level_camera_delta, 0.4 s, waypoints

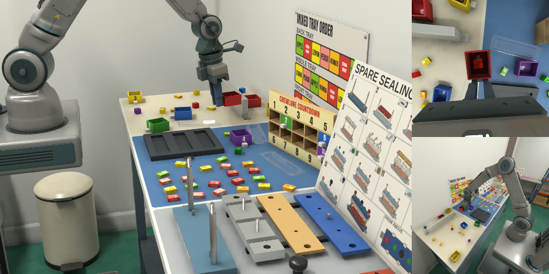R 22 475 1538, 12 99 5, 39 0 -92, 13. Base. Camera 558, -1 36 93, 100 3 0

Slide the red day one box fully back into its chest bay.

R541490354500493500494 B500500500
